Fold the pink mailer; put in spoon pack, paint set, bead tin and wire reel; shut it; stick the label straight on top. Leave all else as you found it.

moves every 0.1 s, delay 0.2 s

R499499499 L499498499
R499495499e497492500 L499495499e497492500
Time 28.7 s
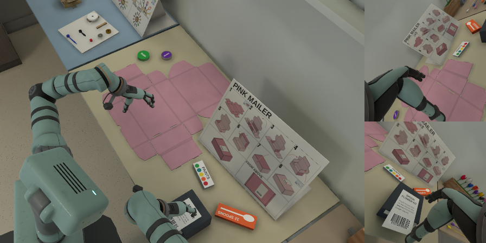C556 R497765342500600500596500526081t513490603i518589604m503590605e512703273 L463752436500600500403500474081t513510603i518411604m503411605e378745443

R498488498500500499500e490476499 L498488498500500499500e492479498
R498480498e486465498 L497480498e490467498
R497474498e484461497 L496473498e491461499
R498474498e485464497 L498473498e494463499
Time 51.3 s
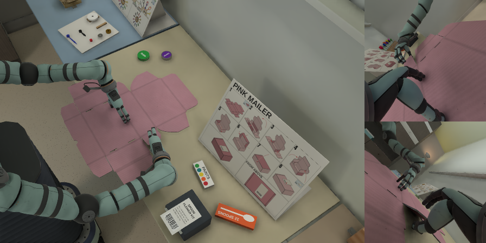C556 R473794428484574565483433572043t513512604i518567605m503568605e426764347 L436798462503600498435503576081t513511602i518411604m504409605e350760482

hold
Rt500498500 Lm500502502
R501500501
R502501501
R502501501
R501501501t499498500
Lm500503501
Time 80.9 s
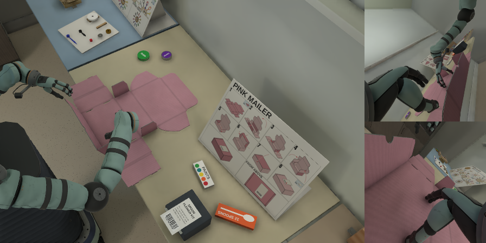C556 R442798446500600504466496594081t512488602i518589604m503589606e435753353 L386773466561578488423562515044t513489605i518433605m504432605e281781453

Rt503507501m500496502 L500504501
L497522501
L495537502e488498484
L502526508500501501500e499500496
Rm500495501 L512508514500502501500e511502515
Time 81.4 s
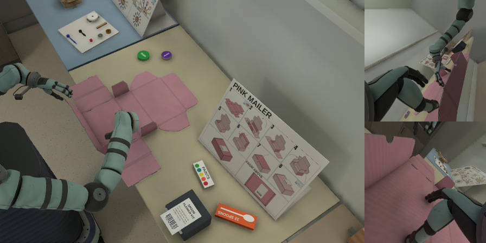C556 R442798445500600504466496594081t513489602i518589604m503590606e435753353 L385780466561578488423562515044t513489605i518433605m504432605e278780449

L519497516500506500500e518502530
Rt503507502 L523493514500509500500
L526491509501512502500
L528492503501514504500
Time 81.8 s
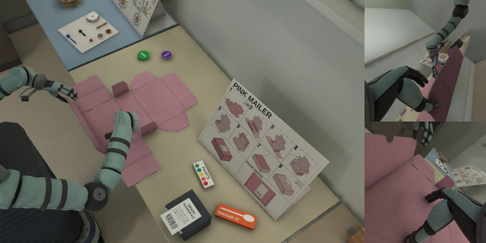C556 R442798445500600504466497594081t512489602i518589604m503590605e435752353 L390783471560578484424562521044t513489605i518433605m504432605e285781460

L529495497502515506500
L529498492504515508500
Rm500496503 L527501486505514508500t500497500
L524504480506514508500e537491518
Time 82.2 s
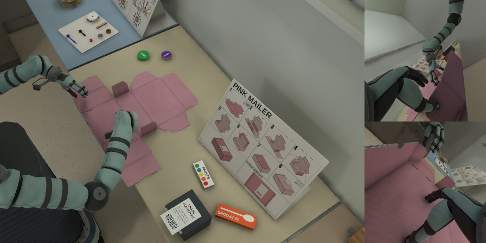C556 R442798446500600504466497594081t513488602i518589604m503589604e435752353 L402781471549583474426556539046t513491605i518433605m504432605e300777478

L519506476506515508500e535492512
L514508474506515508500t500497500e531492509
L508510472507514508500e526493506
L502510472507513507500e520495503
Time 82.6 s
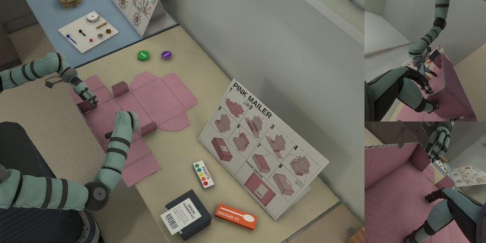C556 R442798446500600504466496594081t513488602i518589604m504590605e435752353 L410783462532591473432542560045t512490605i518433605m504432605e315773485

L495510472505511506500
L492509476504509504500
Rm499496502 L494505486502505502500t501498500
Rt502507501 L500500498
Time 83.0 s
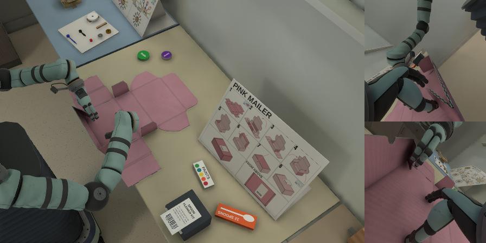C556 R442798446500600504466496594081t513488602i518589604m504590605e435752353 L410788449518596477441529575043t512488605i518433605m504432605e321772485

L513492514t502499500
L524484527499498499500
L524480531498496498500t502500499
Rm499495503 L519477529496494497500t500501500e510492507
